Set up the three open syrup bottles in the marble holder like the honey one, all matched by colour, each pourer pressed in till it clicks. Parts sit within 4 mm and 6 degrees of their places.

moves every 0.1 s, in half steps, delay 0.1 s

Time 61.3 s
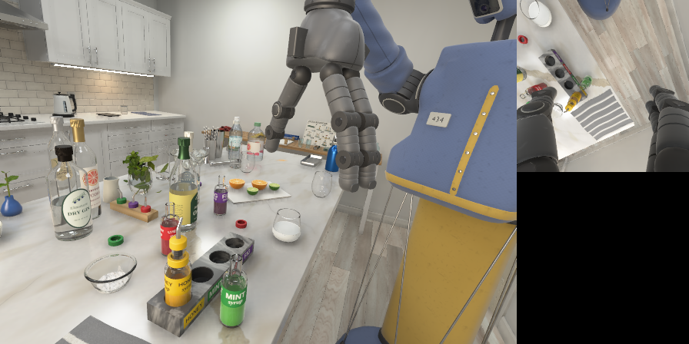C517 R521520342500600500551500414152t500408677i515590678m485590678e531411451

R504498499
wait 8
Rt500501500i500499500m500499500
R504496499t500509500i500491500m500491500
R504494499t500512500i500488500m500488500
Rt500511499i500489499m500489499
Rt500508499i500490499m500490499
Rt500507500i500489500m500489500
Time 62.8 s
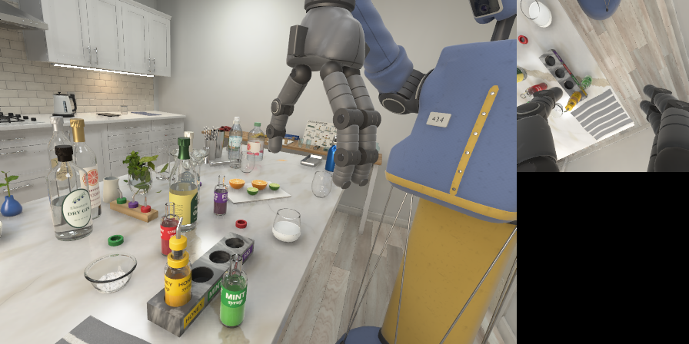C517 R521519342500600500551500414133t500421677i515577678m485577678e531410451

Rt500506500i500488500m500488500
Rt500506500i500488500m500488500
Rt500507500i500488500m500488500
R506496499t500508500i500488500m500488500
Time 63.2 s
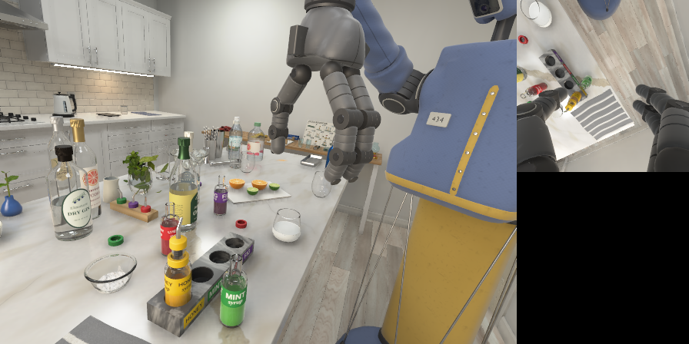C517 R521519342500600500551500414111t500429677i515562678m485562678e531410451

Rt500508500i500488500m500488500
R506496499t500509500i500488498m500488498
Rt500509500i500488492m500488492
Rt500510500i500488487m500488487
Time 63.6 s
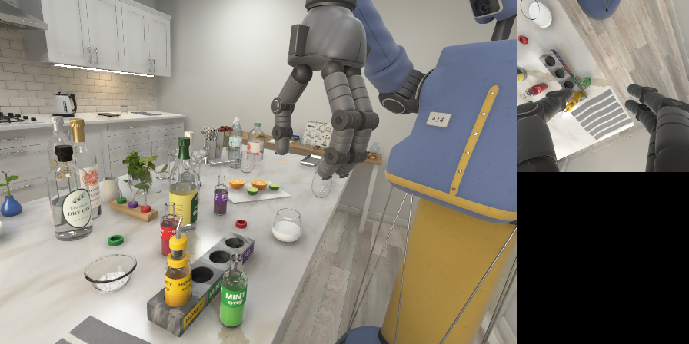C517 R521519342500600500551500414089t500438677i515550678m485550678e531410451

Rt500510500i500495493m500495493
Rt500510498i500497494m500497494
Rt500512490i500499497m500499497 B505504498
Rt500511487i500500499m500500499 B515513493
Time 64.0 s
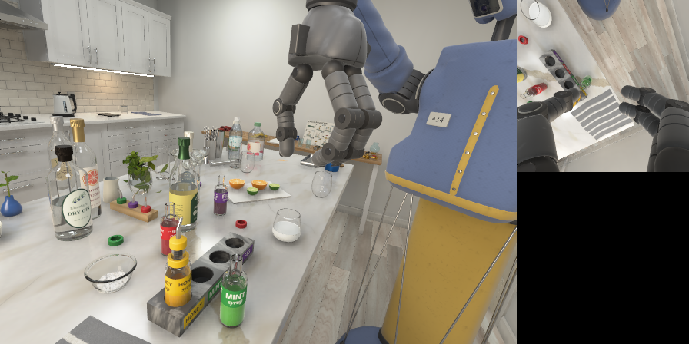C517 R521519342500600500551500414066t500450676i515539667m485539667e531410451

Rt500510498i500495497m500495497 B525521488
Rt500496504i500500499m500500499 B529524486
Rt500499499i500500499m500500499 B528523487
Rt500505493i500498499m500498499 B521518490
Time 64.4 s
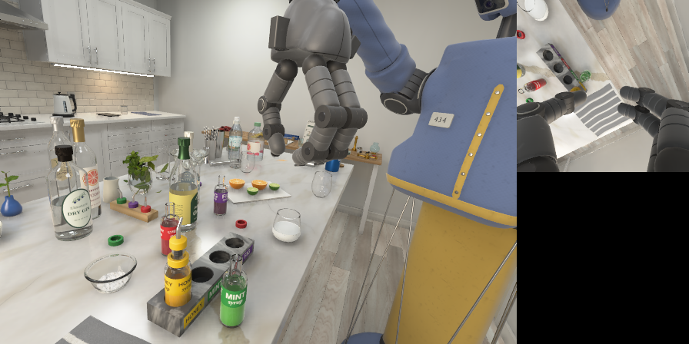C517 R511520334501600501548500412054t500459671i515536664m485536664e525411441

Rt500517491i500490497m500490497 B510509495
Rt500500495i500501500m500501500
Rt500495498
Rt500492500i500506502m500506502
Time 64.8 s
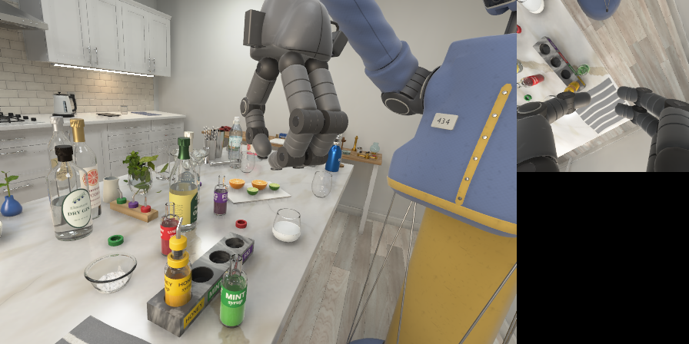C517 R509519331500600501547500411039t500470662i515531662m485531662e524410441

hold
hold
hold
hold
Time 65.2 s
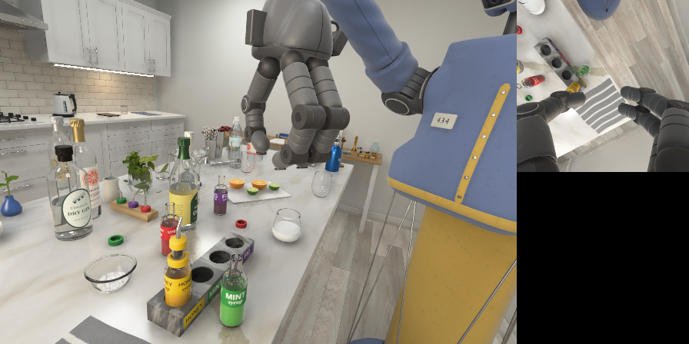C517 R508519331501600501547500411052t500462662i515537664m485537664e524410440

hold
hold
R499498506500496500500
R495504513500488500500
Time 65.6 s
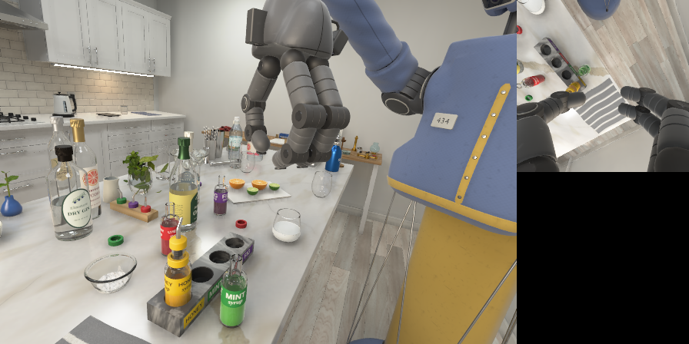C517 R509519332500600500547500412052t500462662i515537664m485537664e524410441

R490522521500470500500
R491540524500454500500
R491550524500444500500
R492552522498440500500e490508508
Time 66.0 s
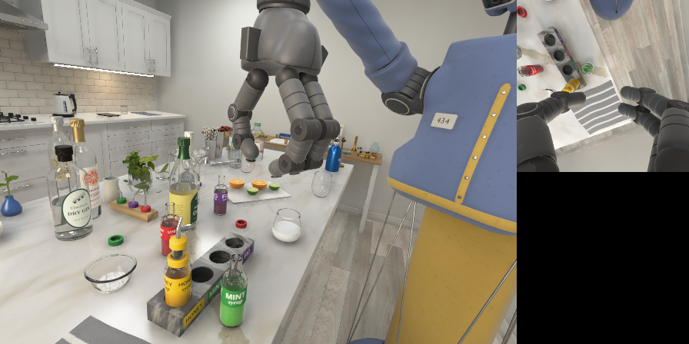C517 R506524337501600500564500424052t500462662i515537664m485537664e522411444

R491552522498438500500e493506508
R492550522500436498500
R492550522500436498500
R492552522500436500500
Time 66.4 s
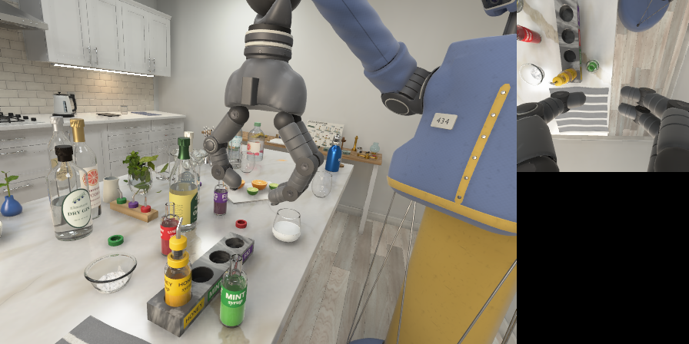C517 R503537342502600500595498468052t500462662i515537664m485537664e520412446

R491554524500436500500
R491552522500436500500e478530505
R492552522498436500500e473538508
R492554522500436498500e467548509
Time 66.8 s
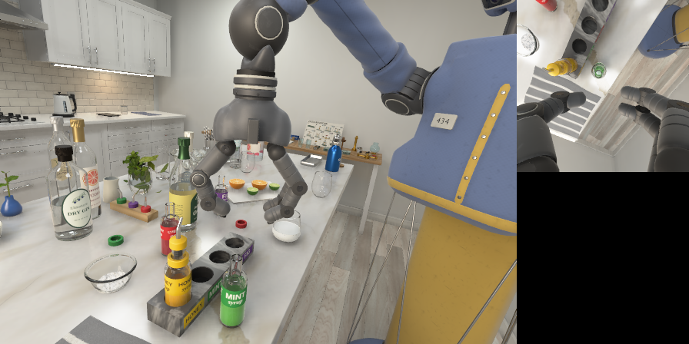C517 R501548347502600501599498511052t500462662i515537664m485537664e518415447

R492556520500442500500e466554505
R493560516500450500500e466560503
R498550509500468500500e475550499
R501536504500486500500
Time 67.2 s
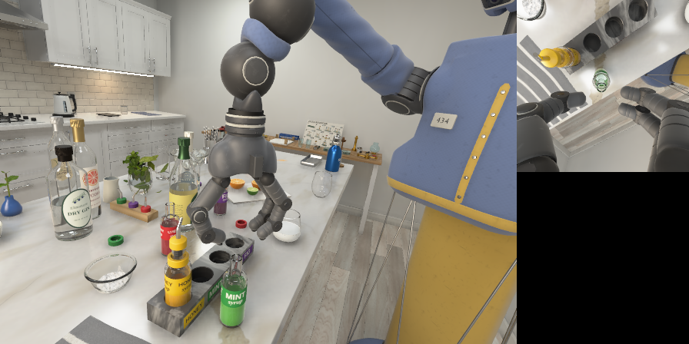C517 R498563352503600502583497555052t500462662i515537664m485537664e510428449

R504518501
hold
hold
hold
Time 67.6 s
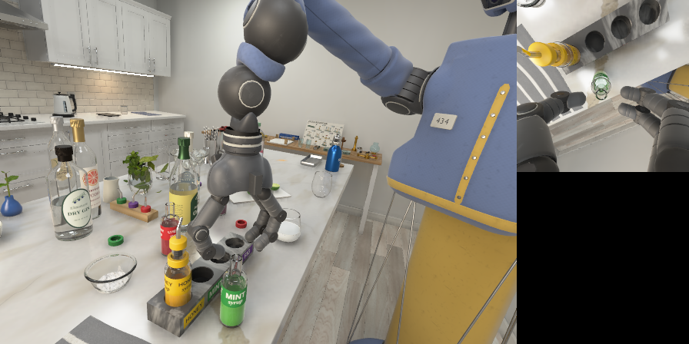C517 R498567352503600502581497558052t500462662i515537664m485537664e509429449

hold
hold
R502514498
R501532496
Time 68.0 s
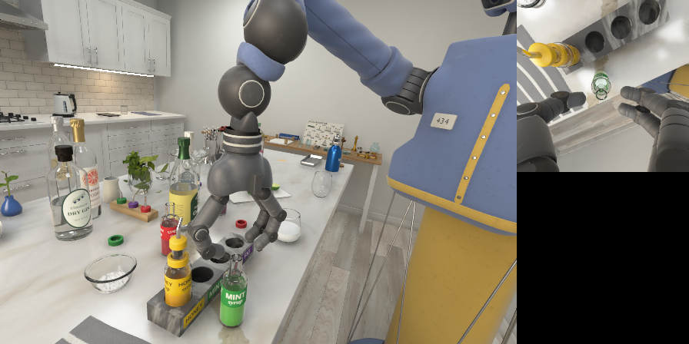C517 R498567352503600502582497558052t500462662i515537664m485537664e509429449

R503546495
R503554497
R504556499e480554492
R502552502e475564499
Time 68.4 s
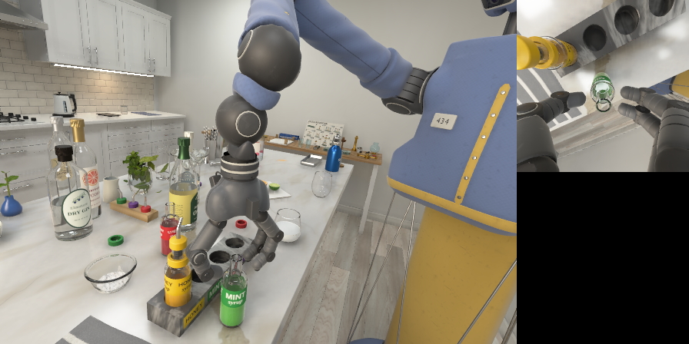C517 R498578351503600502581496558052t500462662i515537664m485537664e507436446

R502542502e481554498
R504532499
R503516497
R504506499
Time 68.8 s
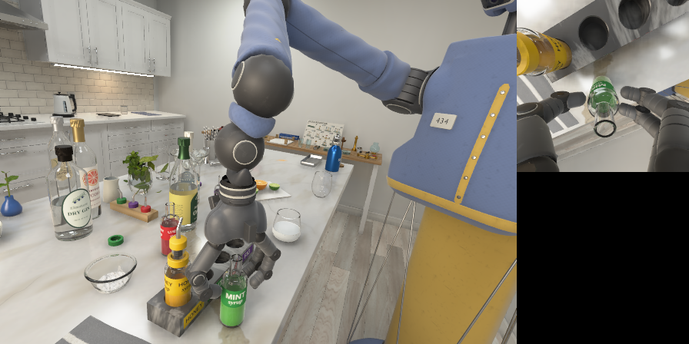C517 R498587351503600502582496558052t500462662i515537664m485537664e503446446

hold
hold
R502498500
hold
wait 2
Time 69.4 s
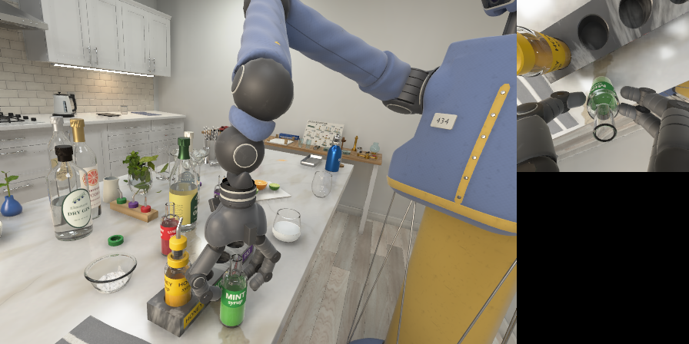C517 R498588351503600502582497558052t500462662i515537664m485537664e503447446

R504500499t500506496i500496496m500496496
hold
Rt500504497i500496497m500496497
Rt500496502i500497499m500497499
Ri500495500m500495500
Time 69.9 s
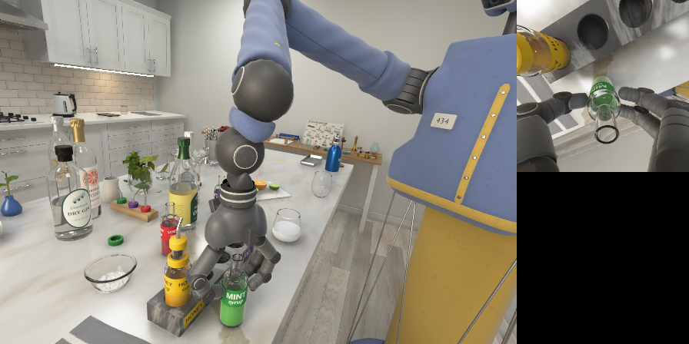C517 R498588351503600502582497558043t500466659i515532660m485532660e503447446

Ri500495500m500495500
Ri500495500m500495500
R502498500i500495500m500501500
Ri500495500m500502500
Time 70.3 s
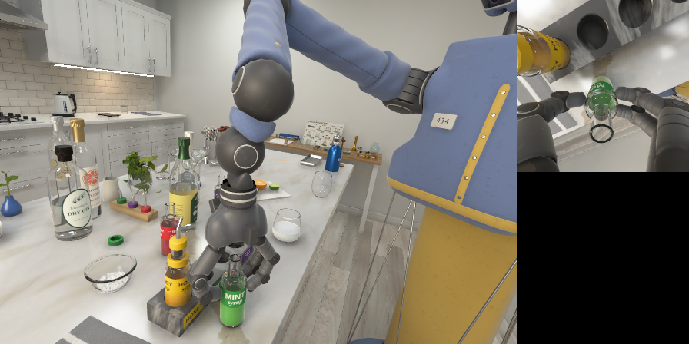C517 R498588352503600502581497558043t500462661i515526660m485527660e503447446

Rt500506497i500498499m500497499
R502494500t500513494i500494497m500490497
R504488499t500519491i500489494m500485494
R504474499t500518492i500486493m500486494
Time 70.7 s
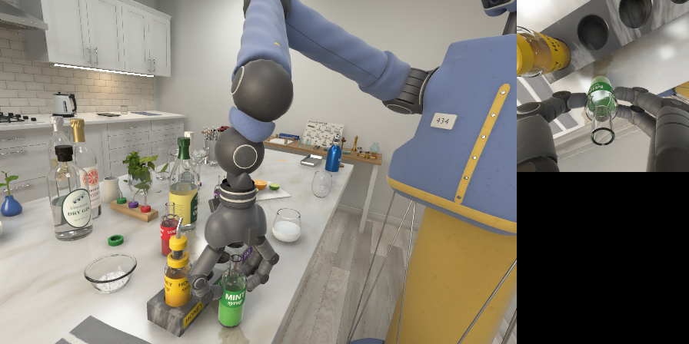C517 R498588352503600502582497558037t500466659i515525660m485526660e503447446

R502460500500496502500t500519491i500484493m500483493
R497450505500480502500t500519492
R494448511500462500500
R488454519500450500500
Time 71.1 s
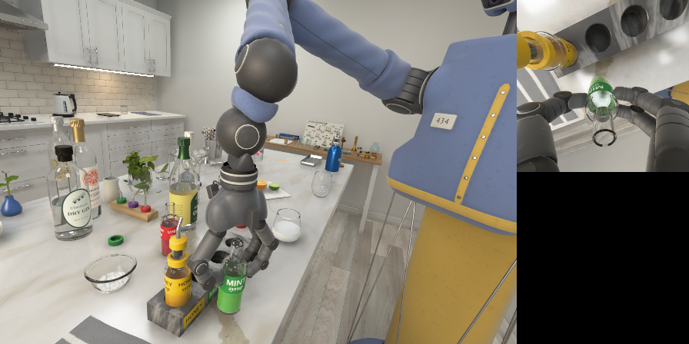C517 R497579353502600502572497570036t500467659i515525660m485526660e505439448

R483462524500444500500e500484520
R481468525500442500500e497492523
R479472527500442500500e500484520
R479472527502442500500e495494526
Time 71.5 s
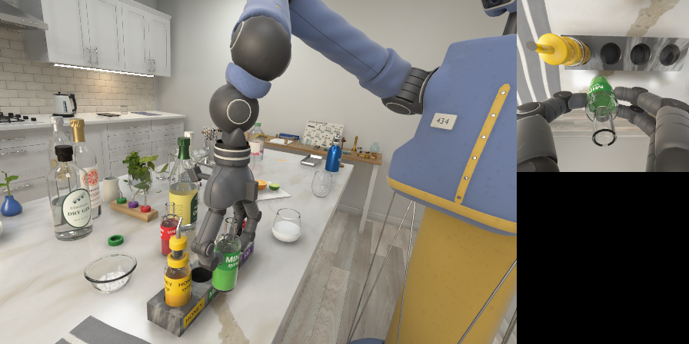C517 R492572359501600502535497594036t500467659i515525660m485526660e506434454

R481472527502442500500e495496526
R482472529500442500500e494498528
R480472529500442500500e493500532
R479476527500446500500e497494525
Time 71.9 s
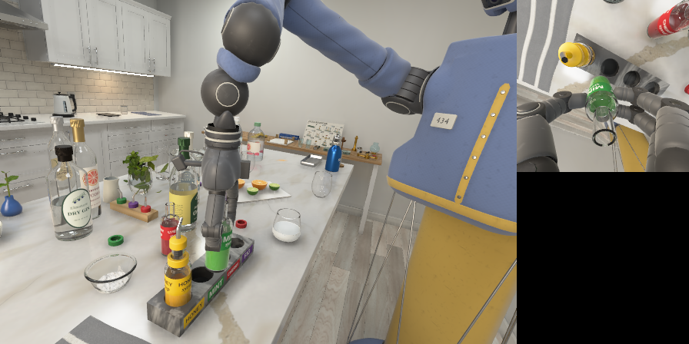C517 R488567364501600503496497600036t500467659i515525660m485526660e505432459

R481480527500450500500e497498523
R484494522500458502500e489516523
R488510519500470502500e487524515
R494520511502484500500
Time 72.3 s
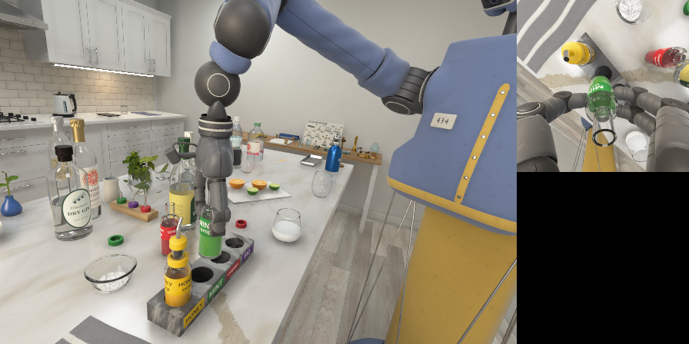C517 R483565370499600502462497593036t500467659i515525660m485526660e503432466

R500520502500494500500
R504512499500498500500
R504504501t500518493i500483492m500482492
hold
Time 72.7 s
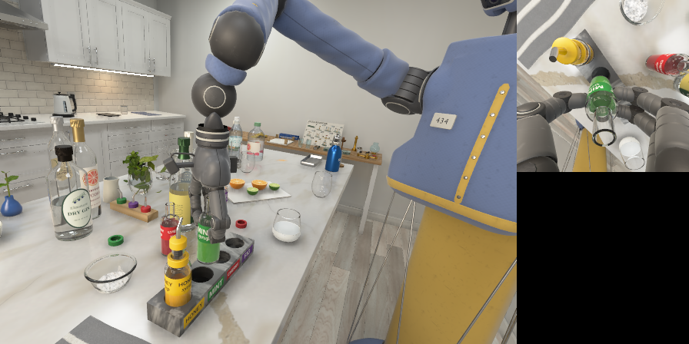C517 R482570371500600503457497590036t500467659i515525660m485526660e502435466

hold
hold
R495508495502500500500
R488520490
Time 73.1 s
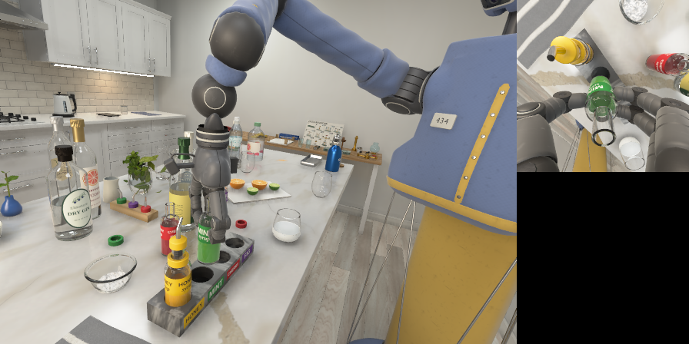C517 R482571371500600503457497590036t500466659i515524660m485526660e502436465

R486524491504500499500
R490522494
R497518497
R502516500500500500500e489534496
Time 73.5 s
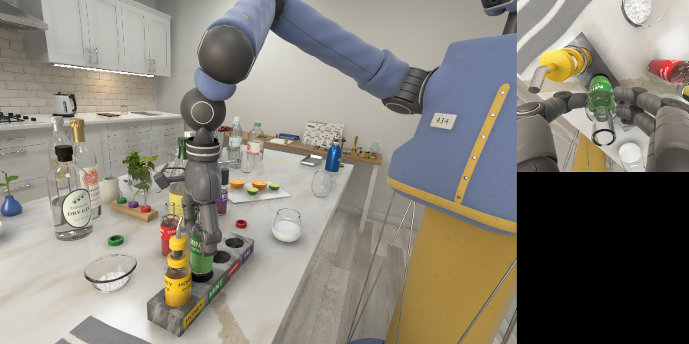C517 R479577369501600505457496590036t500466659i515524660m485526660e501440461

R502516500e485542499
R502522500e485542499
R502526500
R503526497
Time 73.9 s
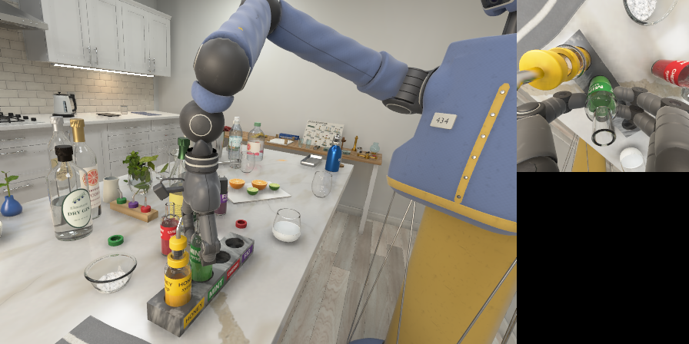C517 R479582369501600505457496590036t500466659i515524660m485526660e499447462

R504522499
R504516499
hold
R504504501
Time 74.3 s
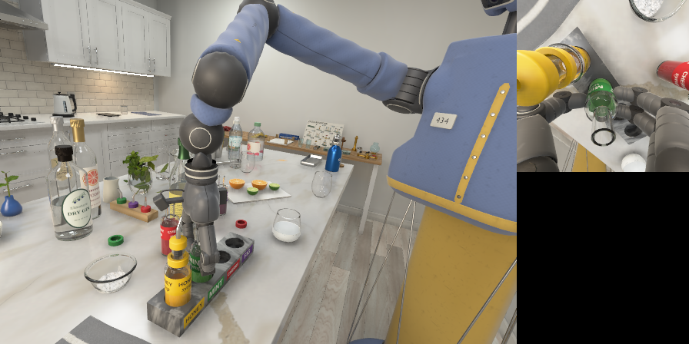C517 R479586369501600505457496590036t500466659i515524660m485526660e498450461

Rt500518494m500482491
hold
Rt500514495i500487494m500486493
R504502501t500505498i500496498m500495498
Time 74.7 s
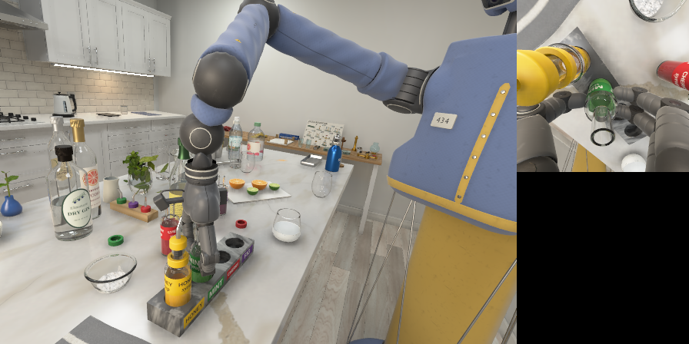C517 R479586369501600505457496590036t500466659i515524660m485526660e498450461

R504498501t500500501i500501500m500501500
Rt500499503i500502500m500502500
R504496499t500498506i500504500m500504500
R504480499t500497507i500504500m500504500
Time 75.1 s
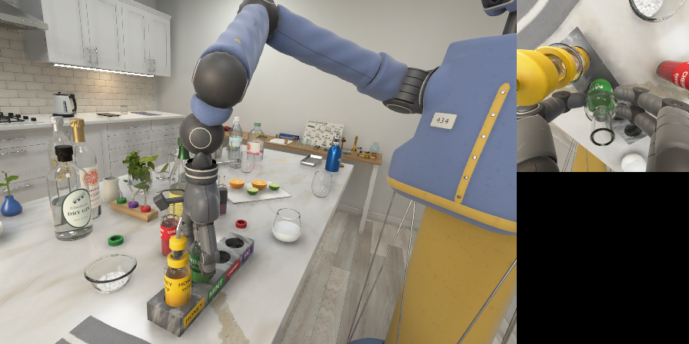C517 R479586369501600505457496590041t500463663i515526660m485528660e498450461

R504458499t500496506i500511504m500510504
R502432502t500495504m500508504
R499414504t500500498
R490412512t500502495i500502501
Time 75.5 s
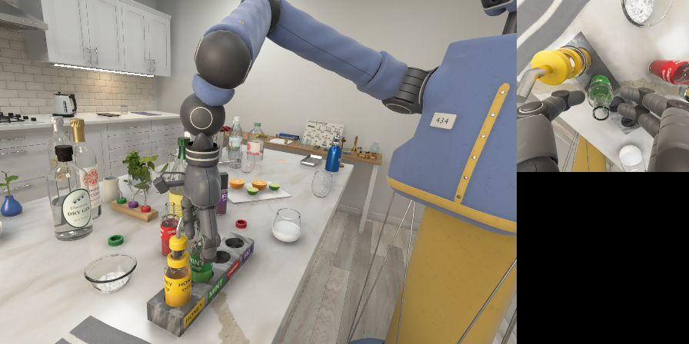C517 R479575370501600505457496590055t500459669i515536663m485536663e499445463

R483422524502496500500t500503494
R471446537500480500500
R460470550498464500500e506474538
R452486562498452500500e501484545
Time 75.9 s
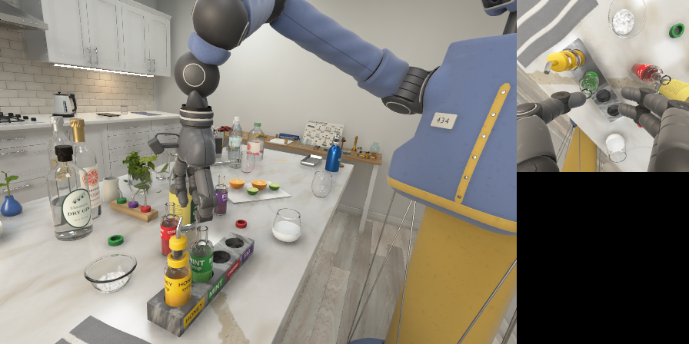C517 R471561378500600504444496583052t500462662i515537664m485537664e502433473

R449492566498444500500e490510559
R446496571498452500500e487520564
R446500571498466500500
R453508559500482502500
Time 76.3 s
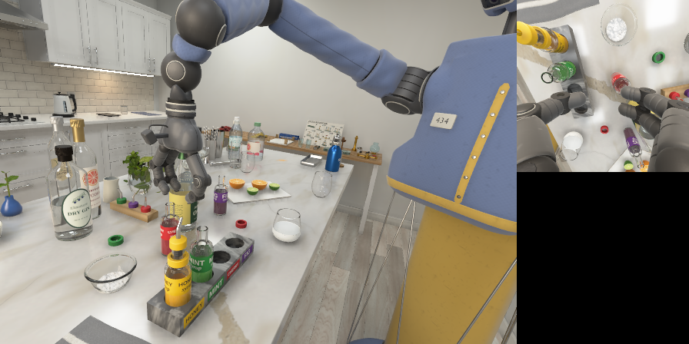C517 R459560393499600502419498559052t500462662i515537664m485537664e501434487

R465520546500494502500
R481526525
R496526509
R502516502
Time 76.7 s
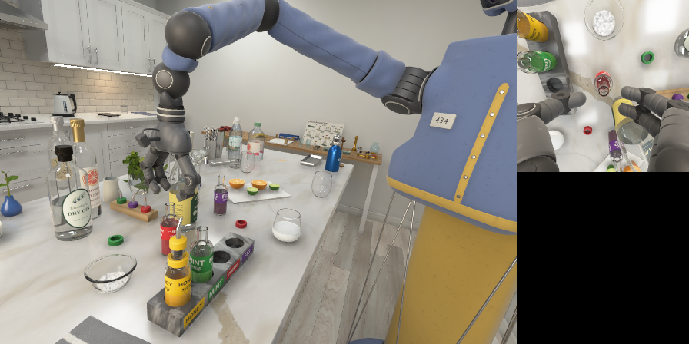C517 R453565400499600501417498556052t500462662i515537664m485537664e500437491

hold
hold
hold
hold
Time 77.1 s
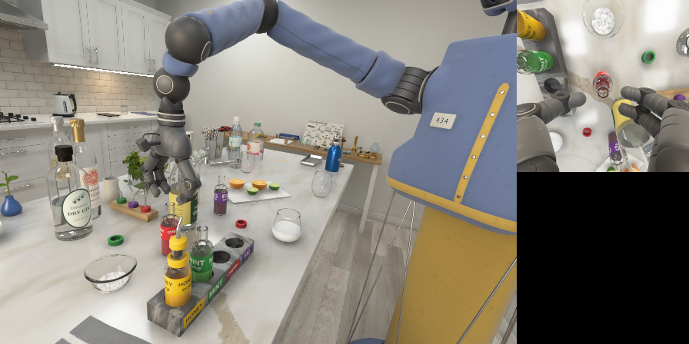C517 R453567400498600502418498557052t500462662i515537664m485537664e499438491

hold
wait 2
R502512498
R501532496
R502548498
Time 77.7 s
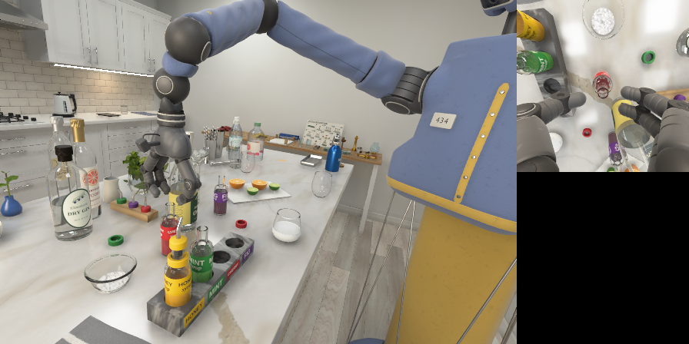C517 R453568400498600502418498557052t500462662i515537664m485537664e499439491

R500556500
R502556500
R504552499
R504542499
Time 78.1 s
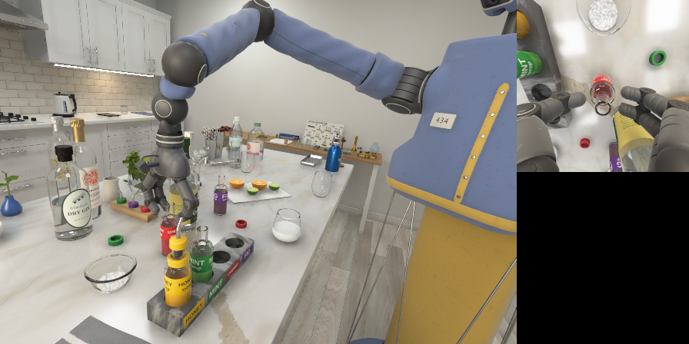C517 R453580400499600502418498557052t500462662i515537664m485537664e496446488

R504530499
R503516497
R504506499
R504500499
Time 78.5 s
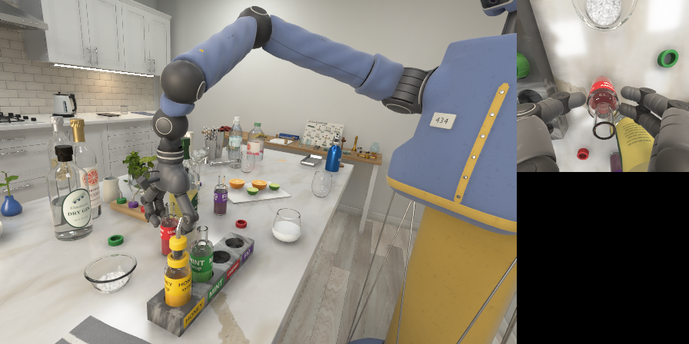C517 R453588400498600502418498557052t500462662i515537664m485537664e495451487

hold
hold
R502498500t500501498i500496496m500496496
R502500500t500504496i500495496m500495496
hold
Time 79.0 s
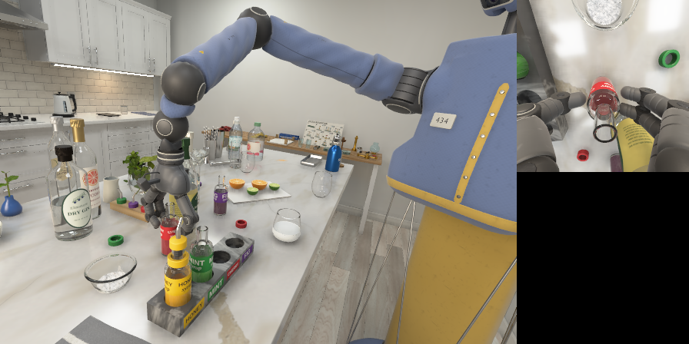C517 R453588400498600502418498557051t500462662i515536663m485536663e495451487

Ri500496499m500496499
Rt500502500i500495500m500495500
Rt500497503i500495500m500495500
Ri500495500m500499500
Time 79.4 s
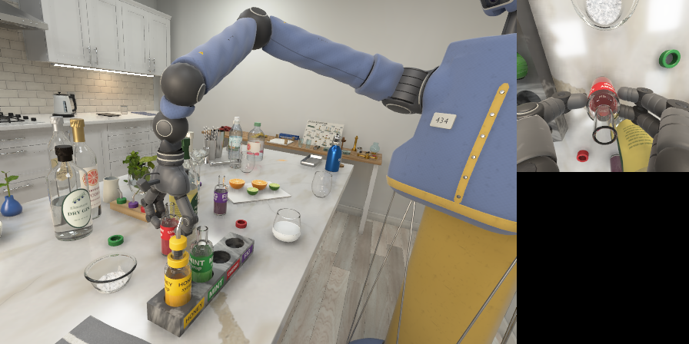C517 R453589400498600502418498557042t500466658i515530660m485530660e495451487

Rt500502499i500498499m500498499
Rt500511495i500494497m500493497
Rt500517492i500489495m500488495
R504494499t500517492i500487494m500486494
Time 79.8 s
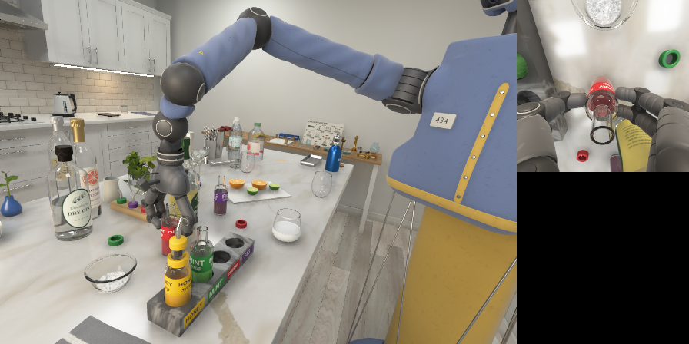C517 R453589400498600502418498557038t500467659i515527659m485528659e495451487

R504486499t500515494i500486495m500486495e502494491
R504472499
R505458497
R521444493t500516493i500486494m500485494
